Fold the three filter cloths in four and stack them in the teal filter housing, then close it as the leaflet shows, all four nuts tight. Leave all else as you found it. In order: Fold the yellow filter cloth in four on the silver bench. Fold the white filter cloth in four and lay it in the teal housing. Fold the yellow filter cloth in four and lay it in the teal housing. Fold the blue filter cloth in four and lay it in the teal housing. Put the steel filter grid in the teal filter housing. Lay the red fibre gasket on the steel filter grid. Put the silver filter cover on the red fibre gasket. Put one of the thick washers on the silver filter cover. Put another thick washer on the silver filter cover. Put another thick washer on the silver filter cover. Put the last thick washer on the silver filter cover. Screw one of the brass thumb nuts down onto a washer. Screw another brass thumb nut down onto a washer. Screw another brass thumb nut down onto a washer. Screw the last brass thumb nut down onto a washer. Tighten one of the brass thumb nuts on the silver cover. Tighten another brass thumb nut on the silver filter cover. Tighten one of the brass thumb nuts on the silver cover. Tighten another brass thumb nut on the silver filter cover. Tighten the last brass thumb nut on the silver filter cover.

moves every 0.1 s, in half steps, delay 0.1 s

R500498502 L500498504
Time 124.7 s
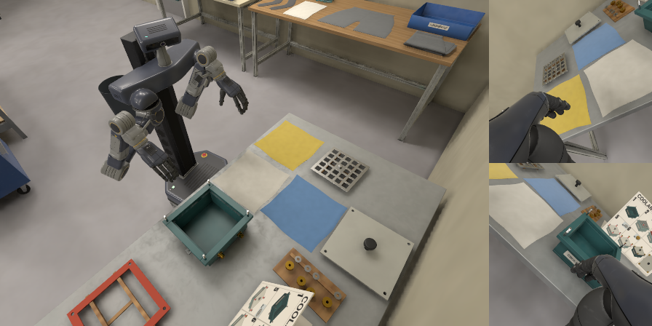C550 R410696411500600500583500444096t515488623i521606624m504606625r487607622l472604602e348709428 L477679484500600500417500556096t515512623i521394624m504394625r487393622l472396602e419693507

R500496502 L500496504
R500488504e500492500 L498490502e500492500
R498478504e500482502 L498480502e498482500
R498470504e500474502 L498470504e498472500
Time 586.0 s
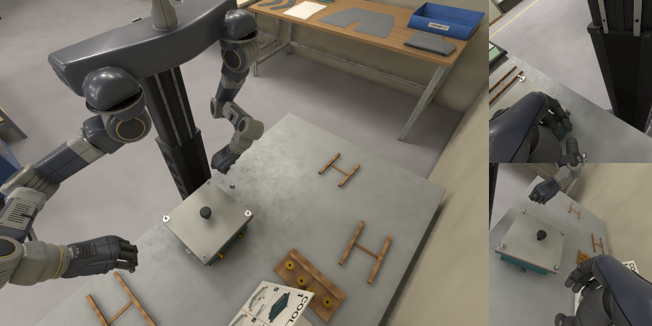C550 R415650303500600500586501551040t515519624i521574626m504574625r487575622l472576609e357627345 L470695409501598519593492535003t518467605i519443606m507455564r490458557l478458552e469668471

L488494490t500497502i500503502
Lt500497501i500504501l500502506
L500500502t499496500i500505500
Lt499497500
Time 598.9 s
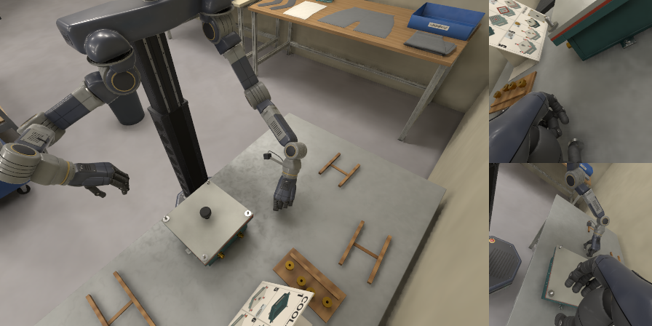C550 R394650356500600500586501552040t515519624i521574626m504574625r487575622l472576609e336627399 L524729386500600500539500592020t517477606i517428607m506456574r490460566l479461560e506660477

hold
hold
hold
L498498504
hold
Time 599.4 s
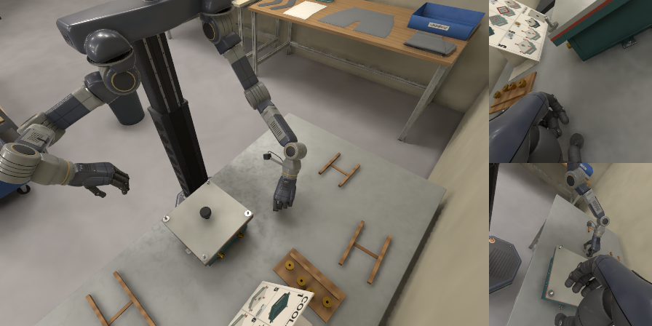C550 R394650356499600500586501552040t515519624i521574626m504574625r487575622l472576609e336627399 L524729386500600500539500592020t517477606i517428607m506456574r490460566l479461560e506660477

hold
hold
L502500506
L504500512
L504500512
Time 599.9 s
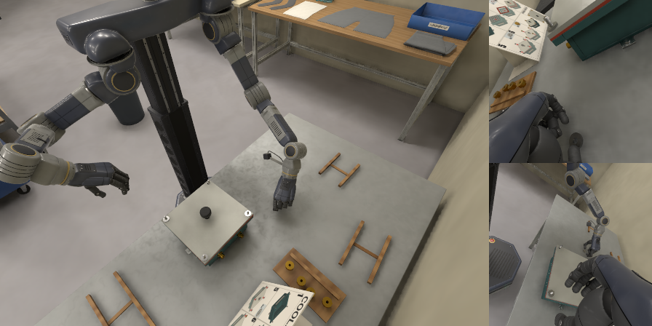C550 R394650356500600500586501552040t515519624i521574626m504574625r487575622l472576609e336627399 L524729386500600500539500592020t517477606i517428607m506456574r490460566l479461560e506660477

L504502510
L502504506
L502504504
L500504502
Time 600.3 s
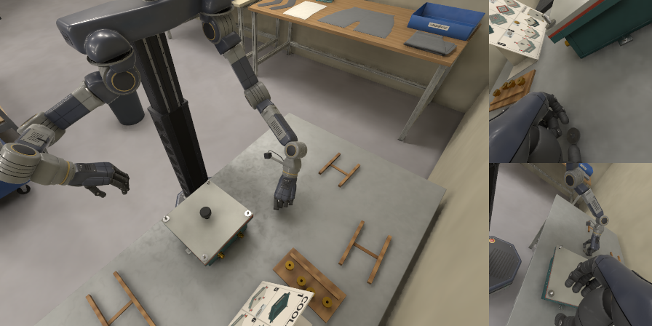C550 R394650356499600500586501552040t515519624i521574626m504574625r487575622l472576609e336627399 L524730388500600500539500592020t517477606i517428607m506456574r490460566l479461560e506661478

L500506502
hold
hold
hold
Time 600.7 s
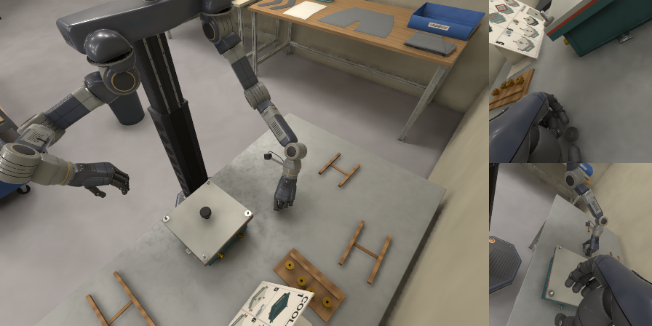C550 R394650356499600500586501552040t515519624i521574626m504574625r487575622l472576609e336627399 L525731387500600500539500592020t517477606i517428607m506456574r490460566l479461560e506661478

L500500504
L500502504
L500504502
hold
L498504504
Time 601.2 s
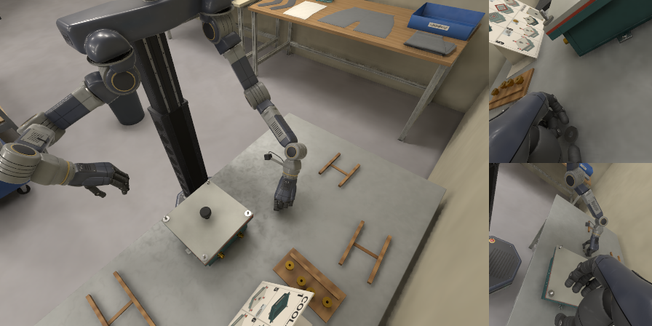C550 R394650356500600500586501552040t515519624i521574626m504574625r487575622l472576609e336627399 L525732387500600500539500592020t517477606i517428607m506456574r490460566l479461560e506661477

L498504504
Li499500501
hold
hold
L500504504
Li499499502
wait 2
L500504506500500502500
L500504506498500508500i499498502
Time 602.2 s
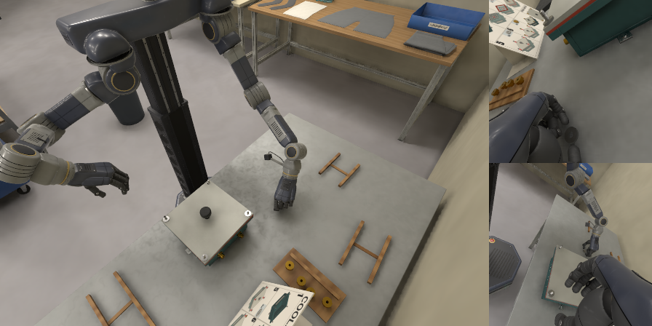C550 R394650356500600500586501552040t515519624i521574626m504574625r487575622l472576609e336627399 L524732387500600500539500592020t517478606i517429607m506456574r490460566l479461560e506661477

L502506506498500512500
L502504506499500514500
L500504504498500510500t500501501
hold
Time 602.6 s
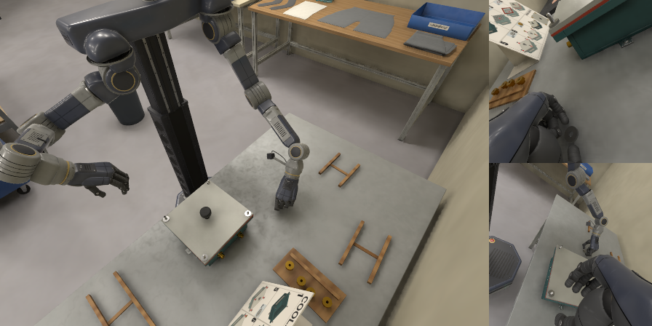C550 R394650356500600500586501552040t515519624i521574626m504574625r487575622l472576609e336627399 L525732388492600498539505592020t517477605i516428609m506456574r490460566l479461560e507659475

Li500499500
hold
L500502506t499501502i500500499
Lt499502502
Li500501499
L498504504
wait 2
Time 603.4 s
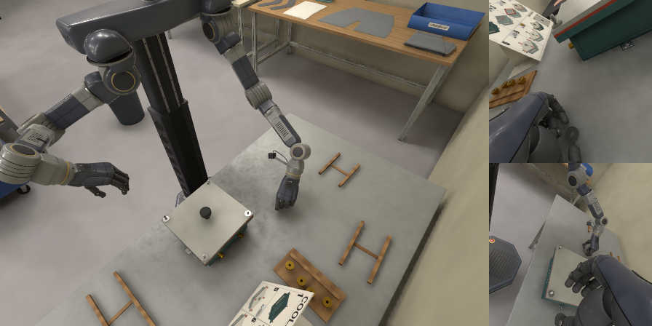C550 R394650356500600500586501552040t515519624i521574626m504574625r487575622l472576609e336627399 L525731387491600498539506592020t517477606i517428608m506456574r490460566l479461560e507659475

Lt500498501i501504500
Lt500496500i500505500
Li500505500
L498502504i500505500
Lt501498501i501505500
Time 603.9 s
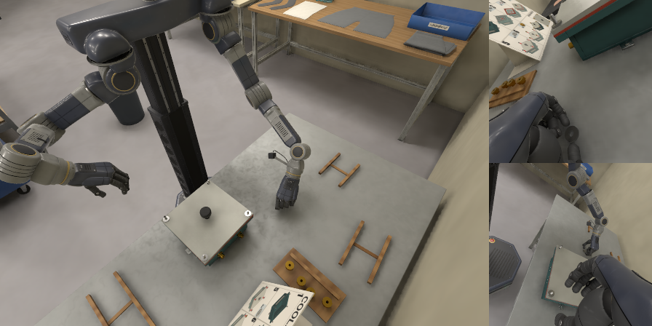C550 R394650356500600500586501552040t515519624i521574626m504574625r487575622l472576609e336627399 L525731388491600498539506592016t517475606i517432608m506456574r490460566l479461560e507659475

Lt501498501i501505500
Lt501497501i501505500
L498502504t500496500i500505500
Lt500496500i500505500
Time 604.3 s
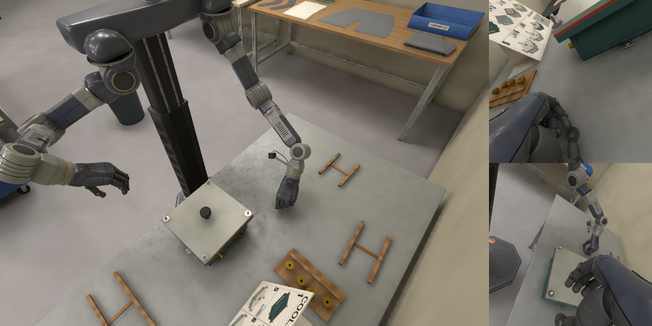C550 R394650356500600500586501552040t515519624i521574626m504574625r487575622l472576609e336627399 L525731388491600498539506592010t518472606i518438608m506456574r490460566l479461560e507659475

Lt500500499i500501499
Lt500498499i501504498m500500499r500500499l500499498
L498504504500500502500t500497498i501504497m500500497r500500497l500500497
Lt500496499
L498502504m501500497r500500497l501500497
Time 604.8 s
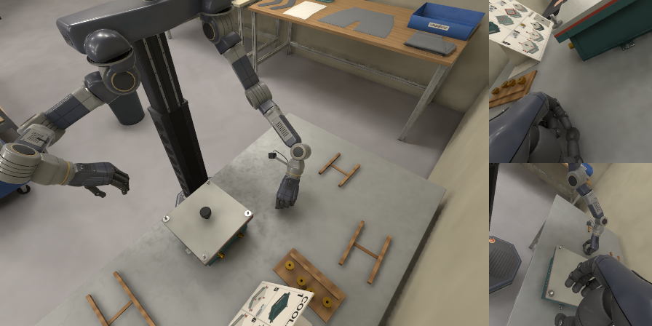C550 R394650356500600500586501552040t515519624i521574626m504574625r487575622l472576609e336627399 L525731388490599498539506592008t518471606i518439608m506456572r490460565l479461558e507659475

Li501506498m501500497r500500497
hold
Lm500500497r500500497l500500498
hold
Lt500498498m500500497r500499498l500499498
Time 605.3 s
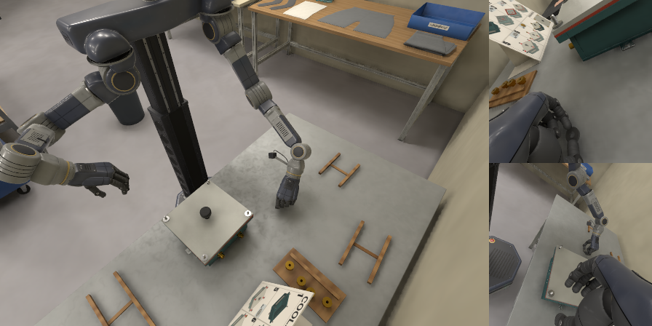C550 R394650356500600500586501552040t515519624i521574626m504574625r487575622l472576609e336627399 L525731388490599498539506592008t518470607i518438608m507456567r490460560l479461554e507659475

hold
hold
L498504504m500499499r499499499l500499499
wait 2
L498496504r500499499
L498488504
L498482502
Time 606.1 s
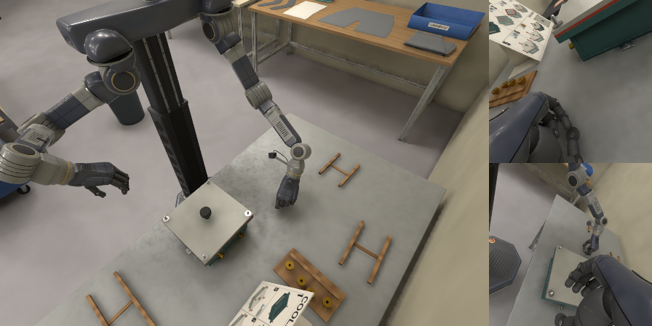C550 R394650356500600500586501552040t515519624i521574626m504574625r487575622l472576609e336627399 L525731388490599498539506592008t518470607i518438609m507455564r490459558l478459552e507659475

L498480502
L500480504
L500480504
L500488502
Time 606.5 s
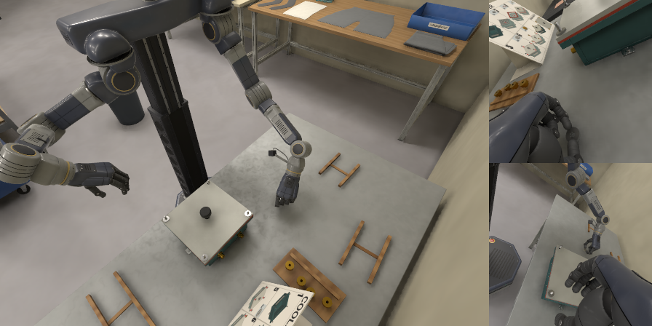C550 R394650356500600500586501552040t515519624i521574626m504574625r487575622l472576609e336627399 L524727388490599498539506592008t518470607i518439609m507455564r490458557l478459552e507660477

L500496502
hold
hold
L492498506
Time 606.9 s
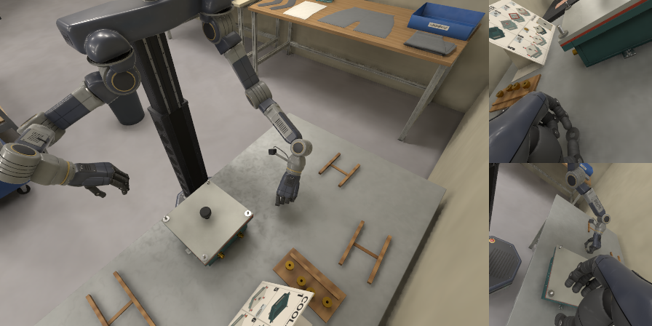C550 R394650356499600500586501552040t515519624i521574626m504574625r487575622l472576609e336627399 L525726388490599498539506592008t518470607i518439609m507455564r490458557l478459552e507660477

L484498513
L475498519
L467498521
L461498524
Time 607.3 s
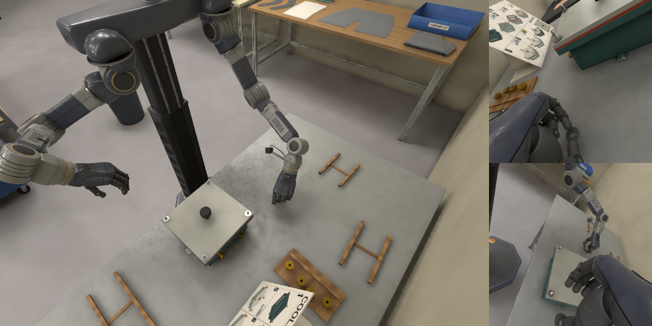C550 R394650356499600500586501552040t515519624i521574626m504574625r487575622l472576609e336627399 L520726390490599498539506592008t518470607i518439609m507455564r490458557l478459552e505662480

L457496524
L457496524
L457496524
L457494524
